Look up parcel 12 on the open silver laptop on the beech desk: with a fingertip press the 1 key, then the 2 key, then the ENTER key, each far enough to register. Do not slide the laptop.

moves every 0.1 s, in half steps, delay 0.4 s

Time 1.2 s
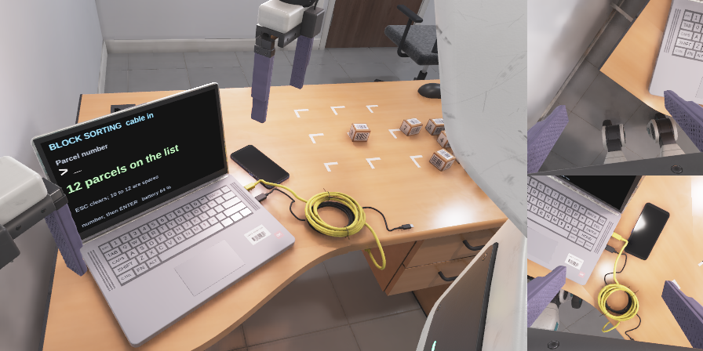C544 R520589392500600500552500586128e593535378 L449603297500600500551500586128e450546222

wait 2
R504498504501502501500
R512496508503504500500
R517496511504508501500e520496497
R522494515506510503500e527496495
R529494519507512504500e534500494
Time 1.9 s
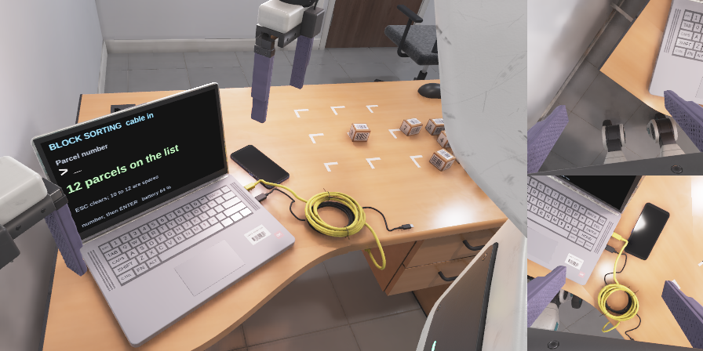C544 R520589392500600500552500586128e593535378 L449603297500600500551500586128e450546222

R534496522506514506500e541502492
R536496520506514506500e544506492
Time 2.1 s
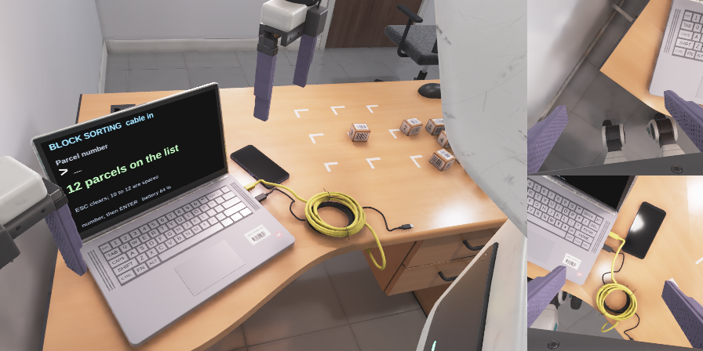C544 R522589393500600501554499584128e594535378 L449603297500600500551500586128e450546222

R537500516507516507500e546512492
R537504513506518508500e548516490
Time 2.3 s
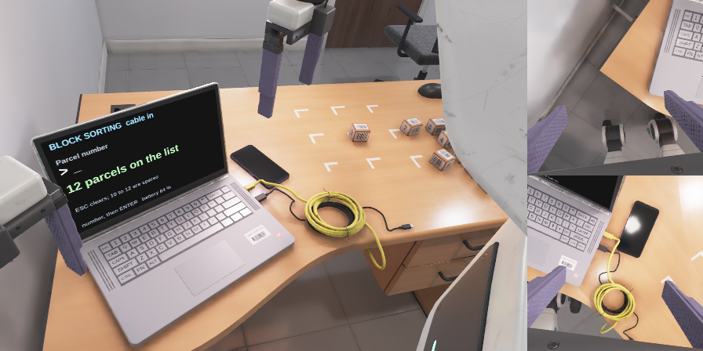C544 R524588395498600504557498582128e597535378 L449603297500600500551500586128e450546222

R533508509503516511500e549522489
R527514504503516511500e545530490
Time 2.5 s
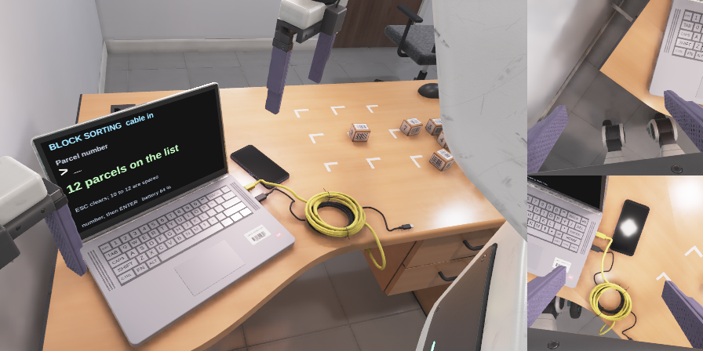C544 R528587397496600506562497579128e601535377 L449603297500600500551500586128e450547222

R520518497500514511500e538534492
R510522490499512513500e535540492
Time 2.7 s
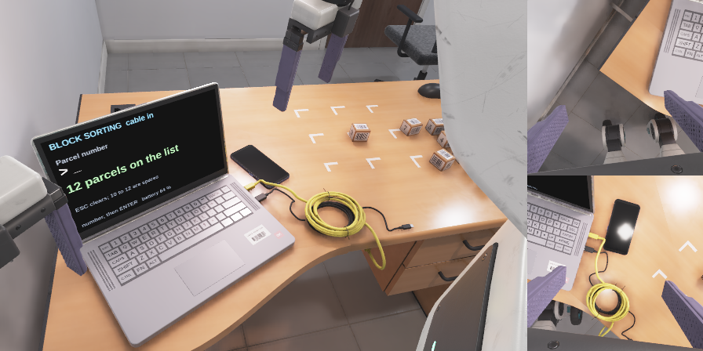C544 R532588399493599510567497574128e607536376 L449603297500600500551500586128e450546222

R497524483497510514500e527546495
R487524476496506516500e520548497
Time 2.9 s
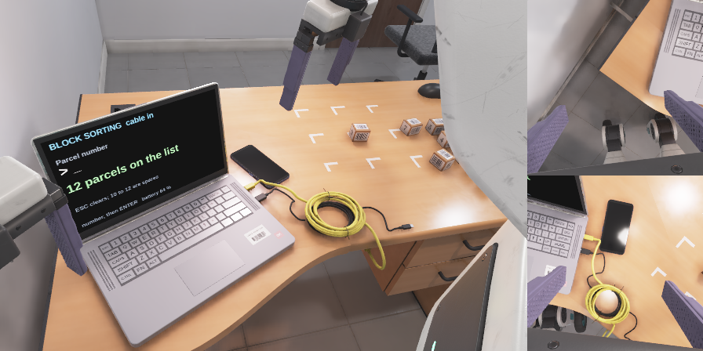C544 R536589400489599511571500570128e612539375 L449603297500600500551500586128e450546222

R477522469496504516500
R468518464496502516500
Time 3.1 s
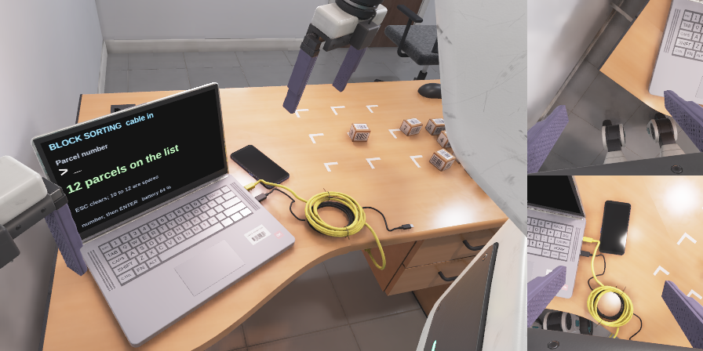C544 R538591399485598512575503566128e617543374 L449603297500600500551500586128e450546222

R464516460496498516500e497548503
R459510458498496517500e492552503
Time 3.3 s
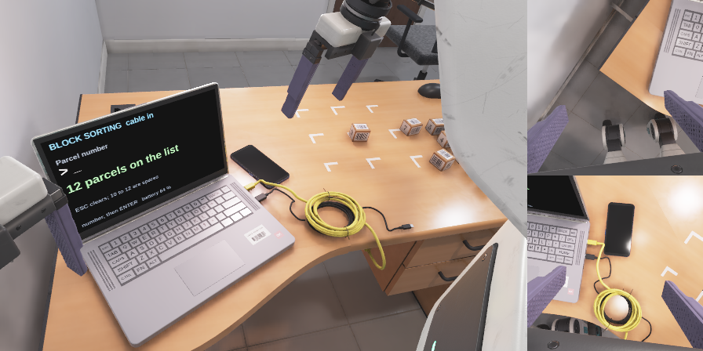C544 R537594397480597511577508564128e620548373 L449603297500600500551500586128e450547222

R455504457497496514500e482542507
R458502457496494513500e480536506
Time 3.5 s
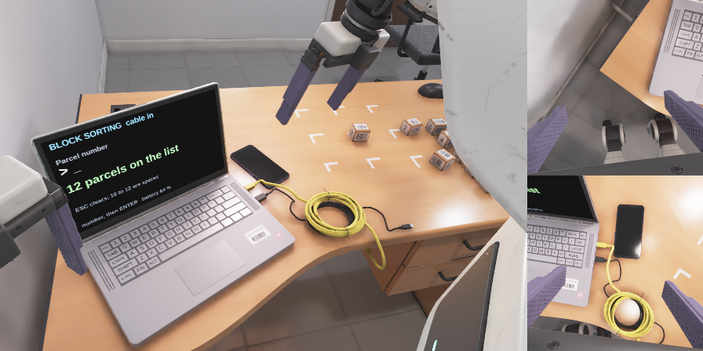C544 R534596393474596510577514563128e621554373 L449603297500600500551500586128e450546222

R458498460499494513500e480530506
R465498464500494511500
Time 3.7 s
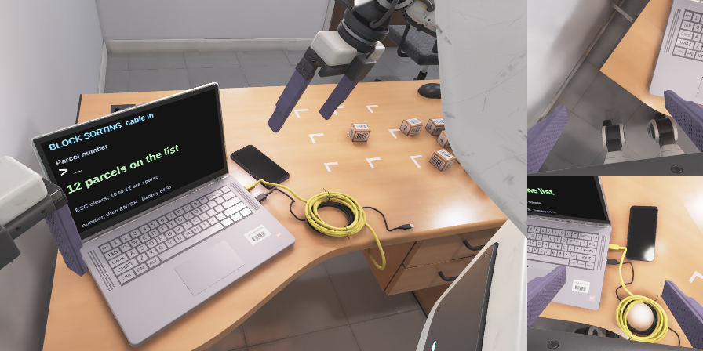C544 R529597389468594509575520563128e621559373 L449603297500600500551500586128e450546222

R470494468499494510500
R477496475499496507500
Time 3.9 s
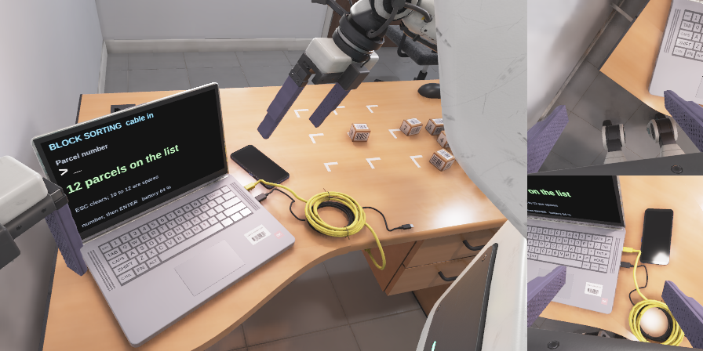C544 R525598384463593508573524564128e620563374 L449603297500600500551500586128e450547222

R484496485499496504500
R493498493
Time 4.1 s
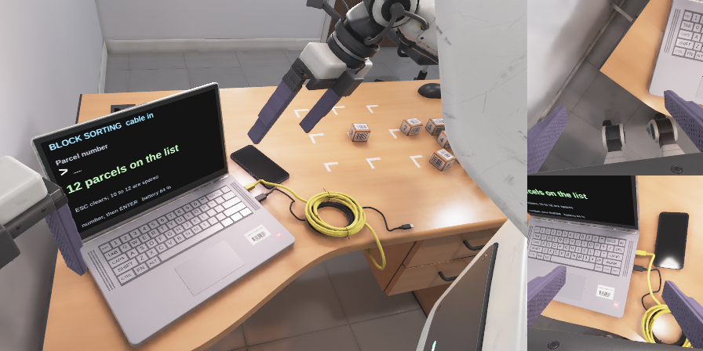C544 R521598380459591507570527566128e617567375 L449603297500600500551500586128e450546222

hold
R500500500
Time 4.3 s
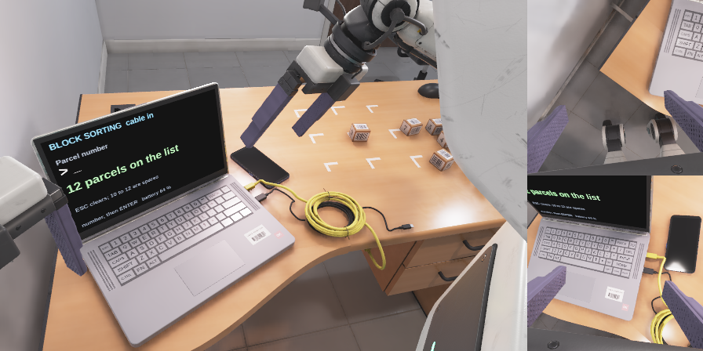C544 R518597376456589505568530567128e616569375 L449603297500600500551500586128e450547222

hold
hold
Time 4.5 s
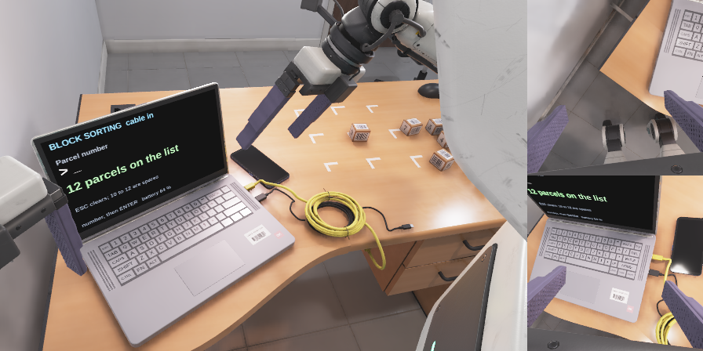C544 R516597375455589504567531568128e614570376 L449603297500600500551500586128e450547222

R481510493500500500460
R459520485500502500460
R436532477501502499460
R422540472503500497460
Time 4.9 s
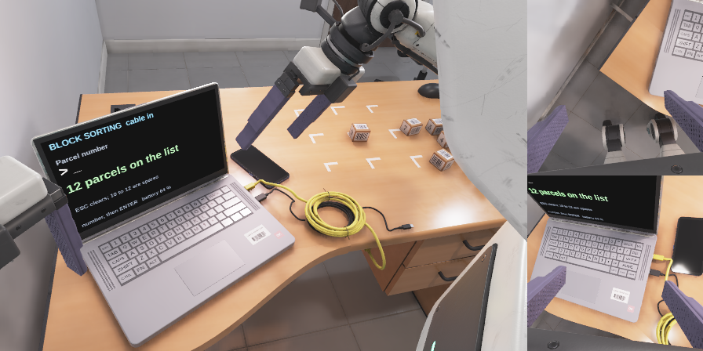C544 R516597375455589504567531568128e614570376 L449603297500600500551500586128e450547222

R414542468503500497460
R412544468501502499460
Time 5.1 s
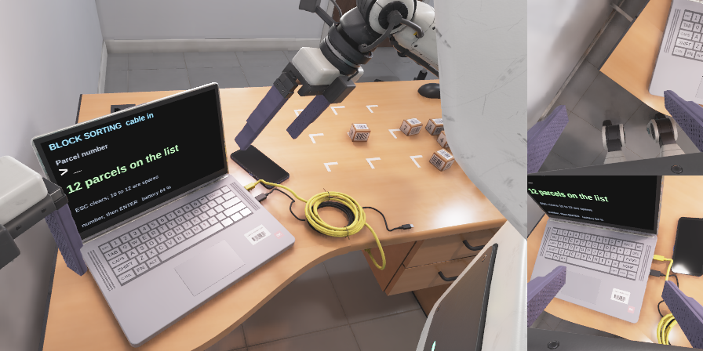C544 R515598374455589504567531568128e612572376 L449603297500600500551500586128e450547222

R412546468501502499460
R413546469501500499460
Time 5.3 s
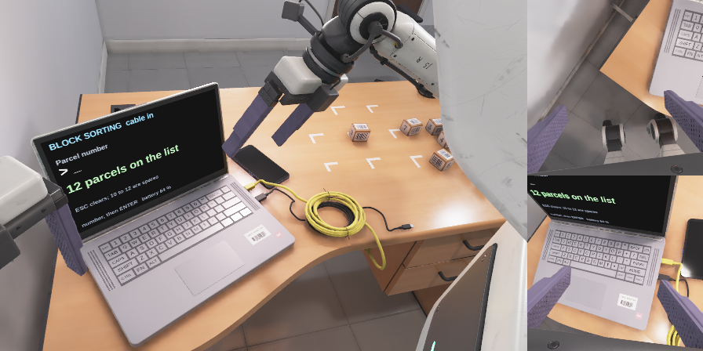C544 R508601372455589505568530567105e603578377 L449603297500600500551500586128e450547222

R414546471501500499460
R414548471501502499460
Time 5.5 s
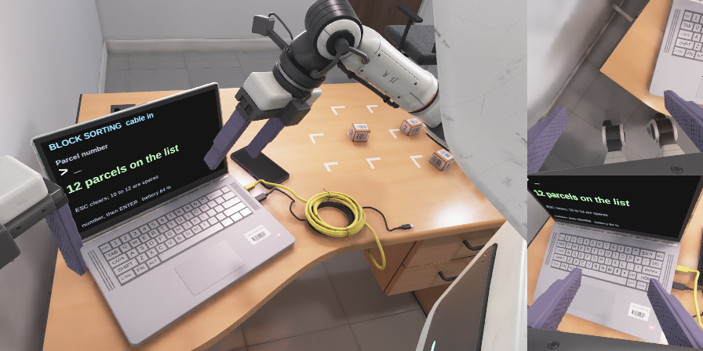C544 R498606369457590506568529568088e591584377 L449603297500600500551500586128e450547223

R416552472501502499460
R417554474500500500477e433522463
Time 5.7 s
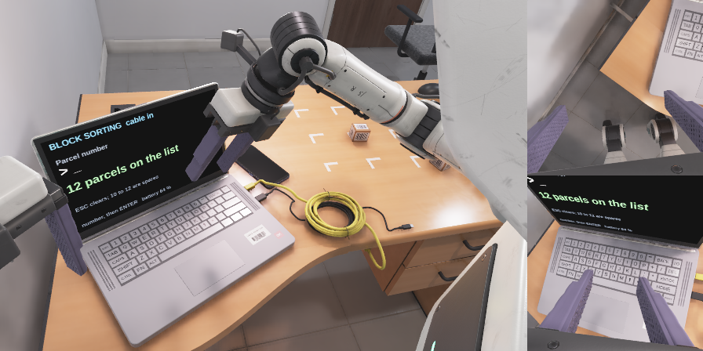C544 R489611365458590506569528567048e580588376 L449603297500600500551500586128e450546222

R417556476500500500500e435520460
R422560478501502499500e440516459
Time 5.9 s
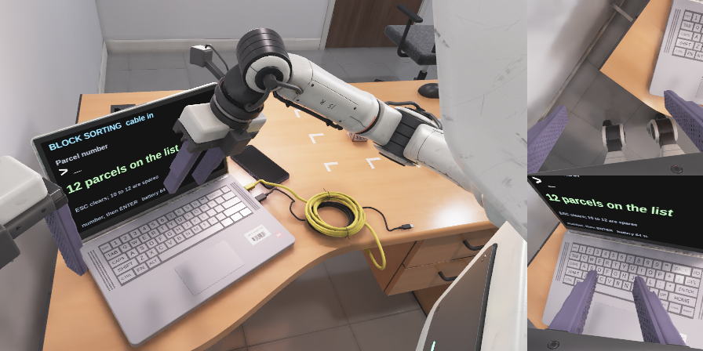C544 R479616362459591506569526567044e571590374 L449603297500600500551500586128e450546222

R432560485
R443558490500500500500
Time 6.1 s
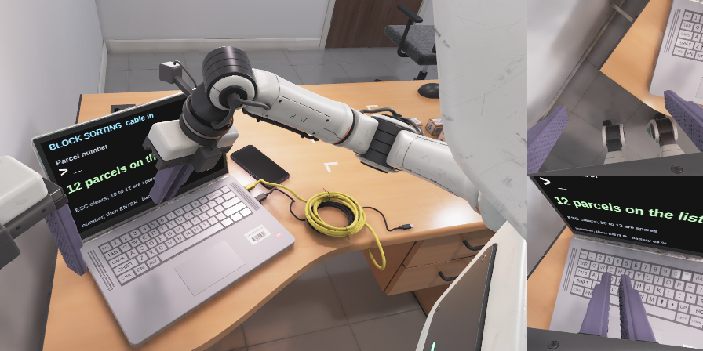C544 R470622358460591507570525567001e562592370 L449603297500600500551500586128e450547222

R463546498500500500500
R483532503
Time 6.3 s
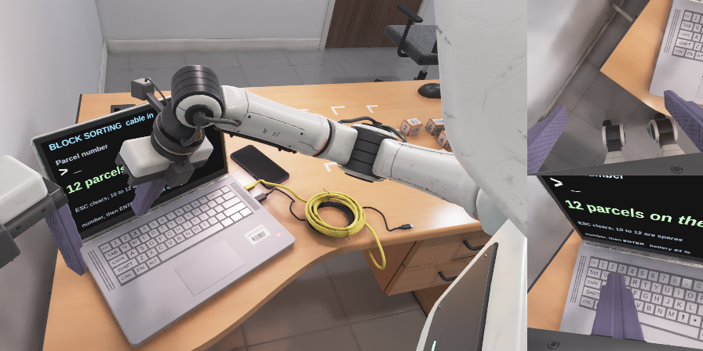C544 R460628355461592507570525567000e555594366 L449603297500600500551500586128e450546222

R496518504
hold
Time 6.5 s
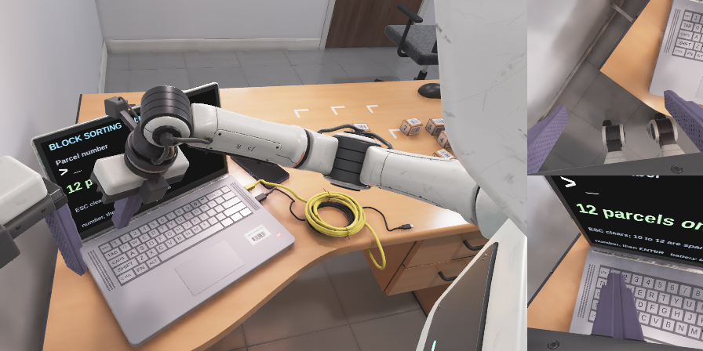C544 R453634353462592508571523567000e549595361 L449603297500600500551500586128e450546222

hold
hold
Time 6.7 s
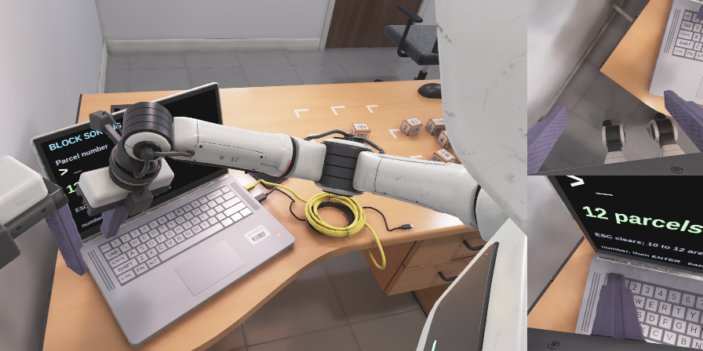C544 R448639352462592508571523567000e545596359 L449603297500600500551500586128e450546222

R499504501
R499508501
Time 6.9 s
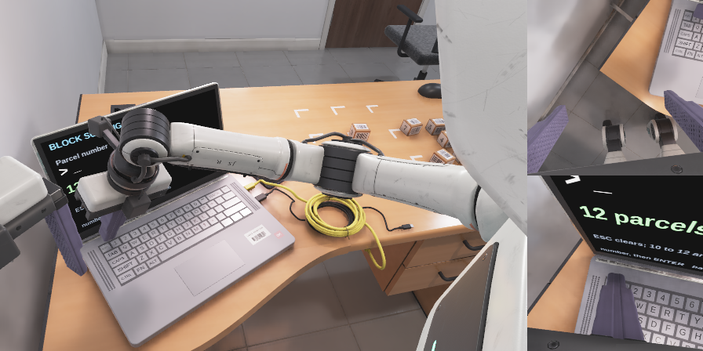C544 R447641353462592508571523567000e545596358 L449603297500600500551500586128e450546222

R499512501
R500516503
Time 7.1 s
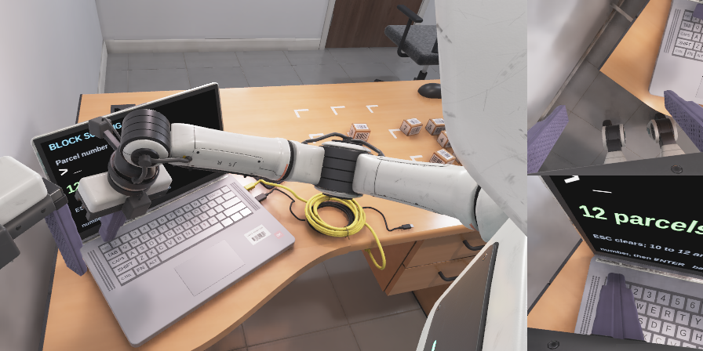C544 R447642353462592508570523567000e545596358 L449603297500600500551500586128e450546222

R500520500
R500520500
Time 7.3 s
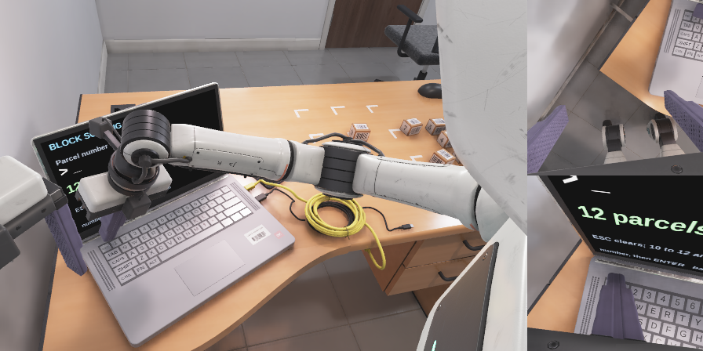C544 R447642353462592508571523567000e545596358 L449603297500600500551500586128e450546222

R500512500
R500504500
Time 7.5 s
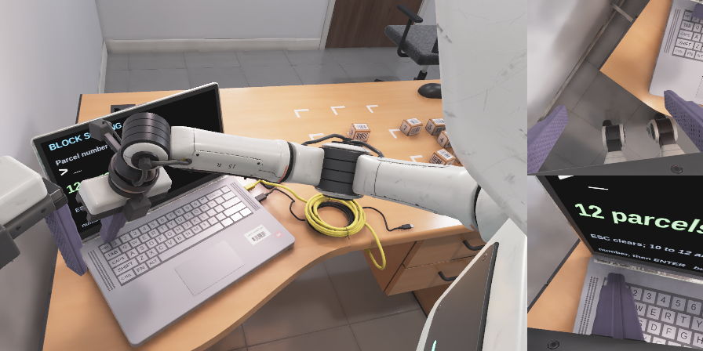C544 R447644353462592508571523567000e545597358 L449603297500600500551500586128e450546222

R500488500
R503472500
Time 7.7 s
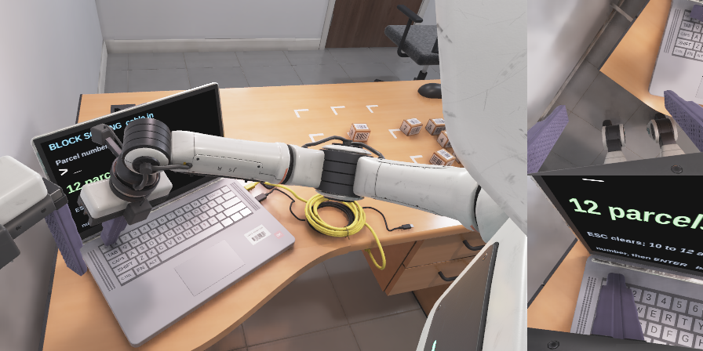C544 R447646353462592508571523567000e546598358 L449603297500600500551500586128e450546222

R514476511
R525494521e521506512
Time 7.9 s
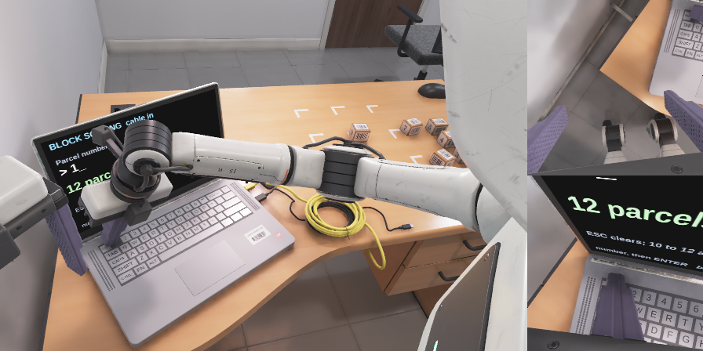C544 R447646353462592508570523567000e546598358 L449603297500600500551500586128e450546222

R519510515
R506518506
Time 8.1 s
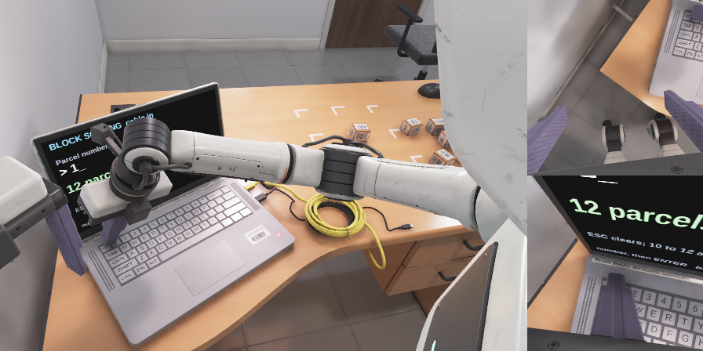C544 R447644353462592508571523567000e546597358 L449603297500600500551500586128e450546222

R500520500
R500520500
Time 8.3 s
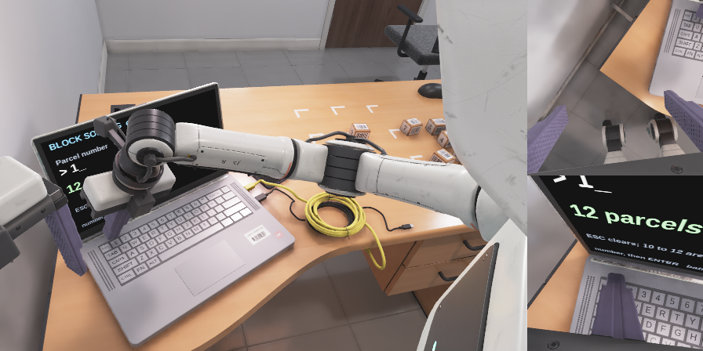C544 R449642355462592508571523567000e547596359 L449603297500600500551500586128e450546222

R500512500
R501504501
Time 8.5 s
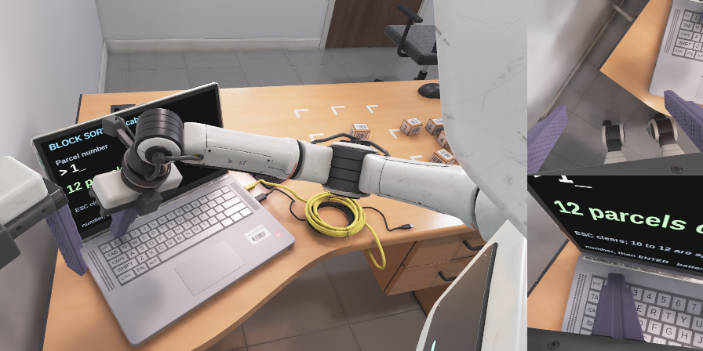C544 R451644356462592508570523567000e549598360 L449603297500600500551500586128e450547222

R501488501
R506470503
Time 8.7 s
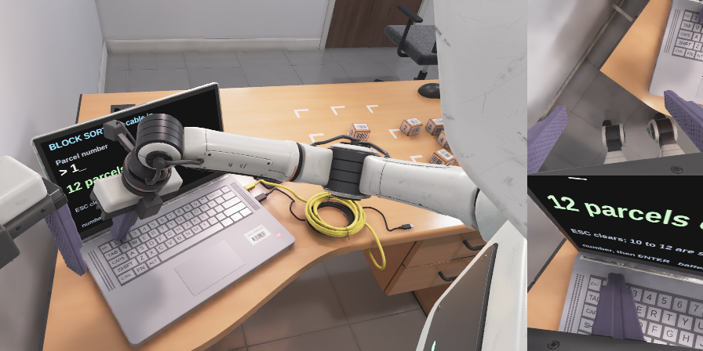C544 R451646356462592508570523567000e550598360 L449603297500600500551500586128e450546222

R524466512
R547476526
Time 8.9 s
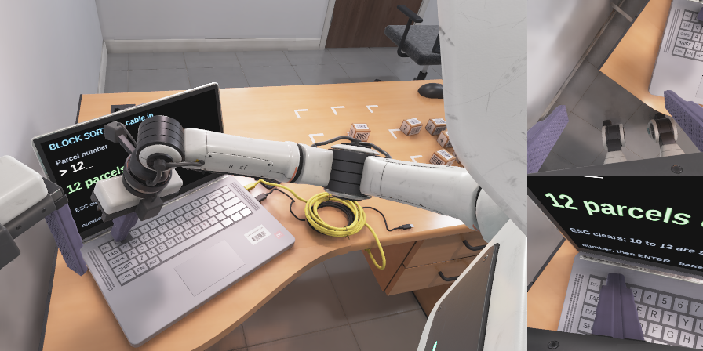C544 R451646356462592508570524567000e550599360 L449603297500600500551500586128e450546222

R570486539
R583490546e580500532
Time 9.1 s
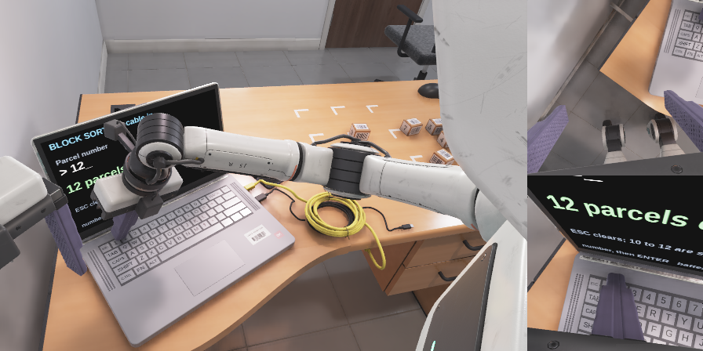C544 R451644356462592508571523567000e550598360 L449603297500600500551500586128e450546222

R589494549e586500529
R589498549
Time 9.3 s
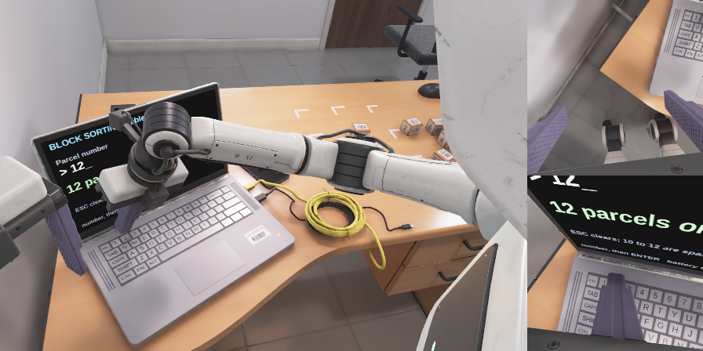C544 R455641358462592508571523567000e551597362 L449603297500600500551500586128e450546222

R589502549
R589504549
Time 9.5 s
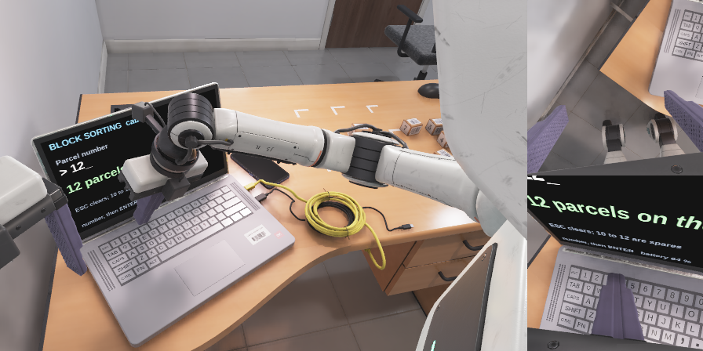C544 R463639363462592508570523567000e558597366 L449603297500600500551500586128e450546222

R586508546
R577512544
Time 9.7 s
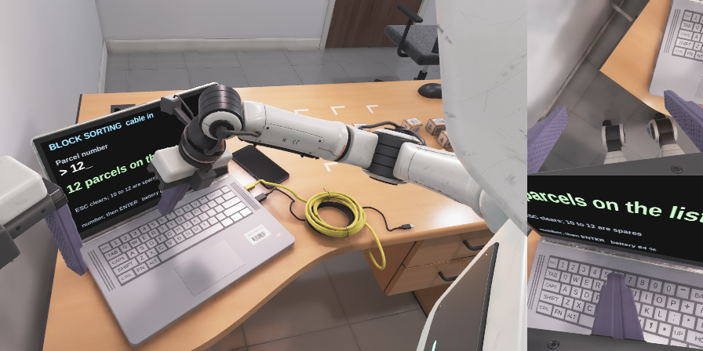C544 R473638368461592508570524567000e568597369 L449603297500600500551500586128e450546222

R557514533
R536512520
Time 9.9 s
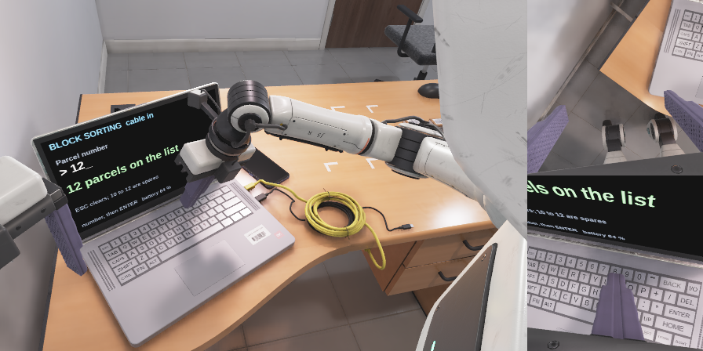C544 R483639374461592508570524567000e579595372 L449603297500600500551500586128e450547222

R517508508
hold
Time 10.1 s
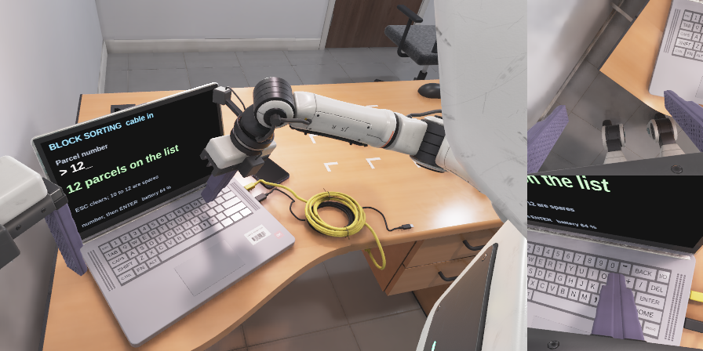C544 R492640379461592508570523567000e590592374 L449603297500600500551500586128e450546222

R500500500
hold
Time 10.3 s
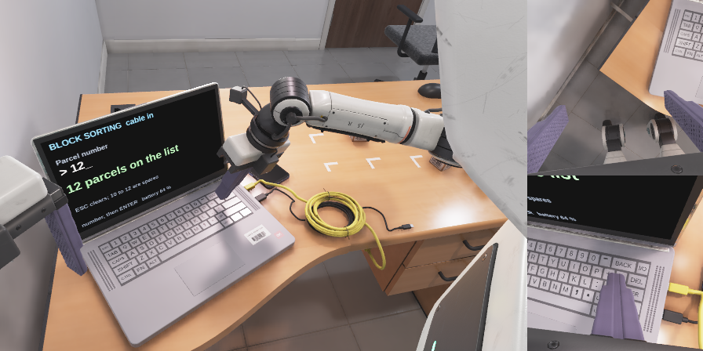C544 R497641382462592508570524567000e597589375 L449603297500600500551500586128e450546222

hold
R500504500
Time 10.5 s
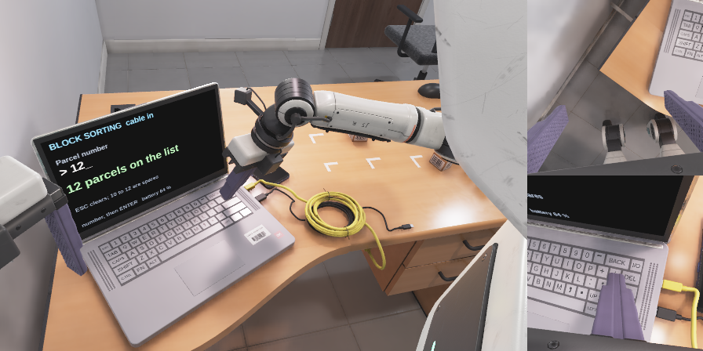C544 R499642383462592508570524567000e599588375 L449603297500600500551500586128e450546222

R501508499
R501512499
R500516500
R500520500
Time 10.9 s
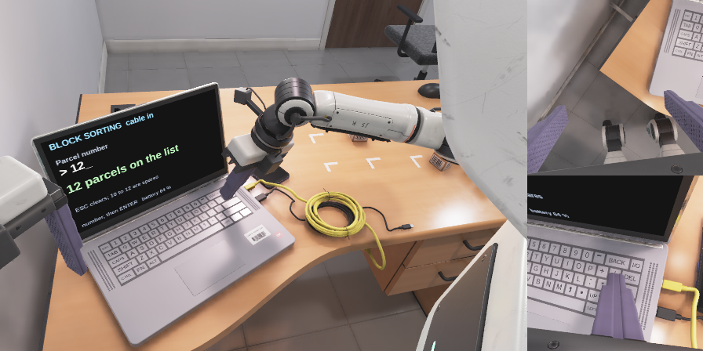C544 R499642383462592508571523567000e599588375 L449603297500600500551500586128e450546222

R500520500
R500512500
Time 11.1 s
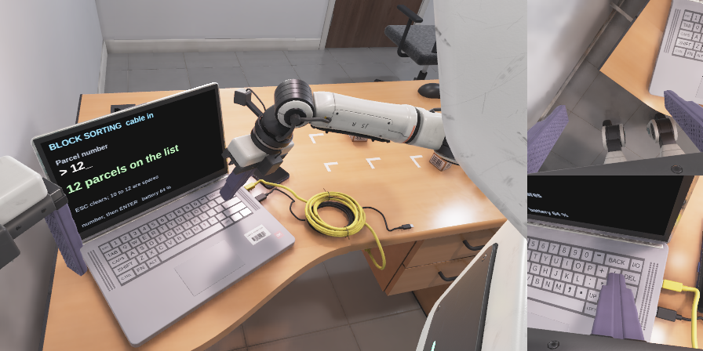C544 R499643383462592508571523567000e599588375 L449603297500600500551500586128e450546222

R500506500
R500490500
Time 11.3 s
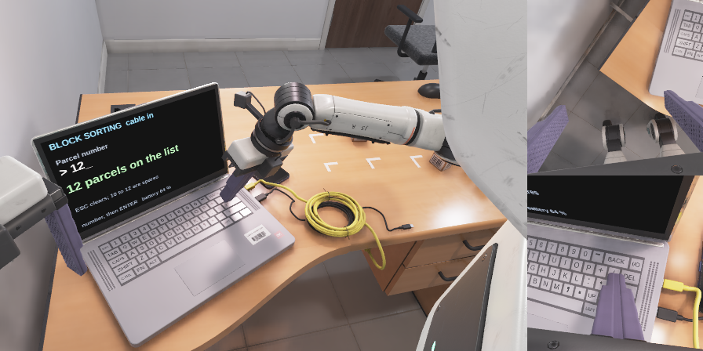C544 R499644383462592508571523567000e599588374 L449603297500600500551500586128e450546222

R500472500
R499472501
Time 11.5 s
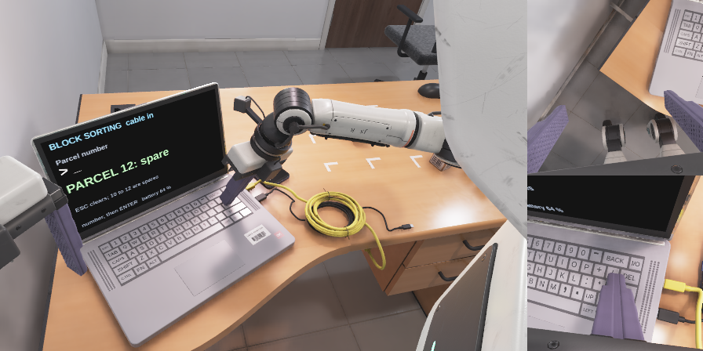C544 R499646383462592508570523567000e600589374 L449603297500600500551500586128e450546222

hold
R500500500
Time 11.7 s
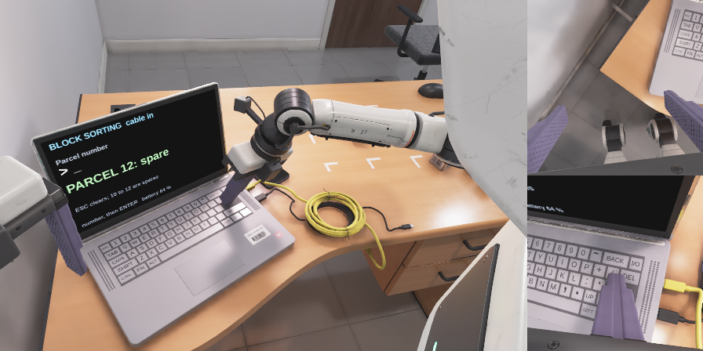C544 R499646383462592508570523567000e600589374 L449603297500600500551500586128e450546222

hold
R501496499500500500540
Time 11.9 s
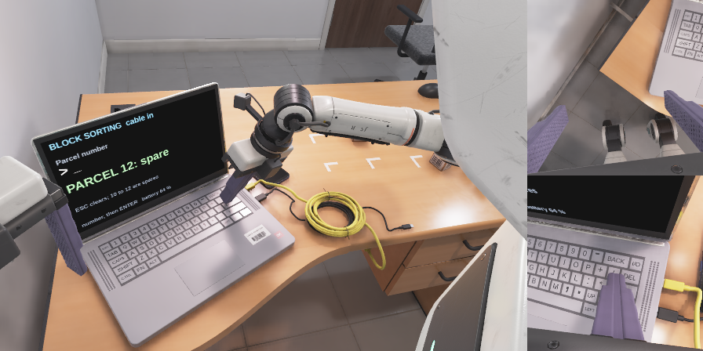C544 R499643383462592508571523567000e599588375 L449603297500600500551500586128e450547222

R503472497500500500540
R506444494500500500540
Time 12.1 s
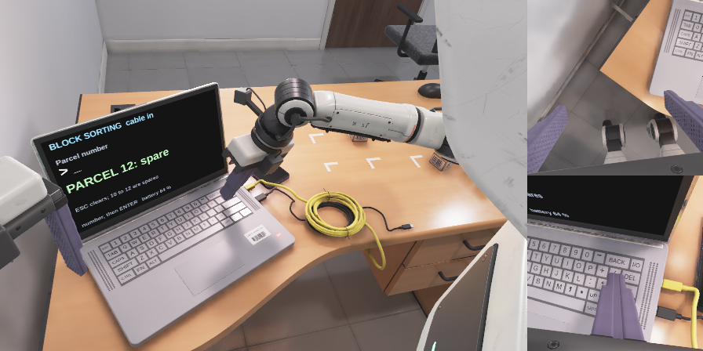C544 R499642383462592508571523567000e599588375 L449603297500600500551500586128e450547222

R514424483500500500540e503482506
R523416470500500500540e507474507
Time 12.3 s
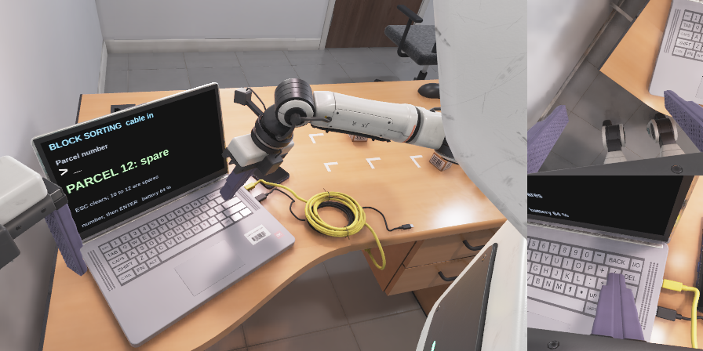C544 R499642383462592508571523567000e599588375 L449603297500600500551500586128e450546222

R530422463500500500540e513470507
R533432460500500500540e517472505
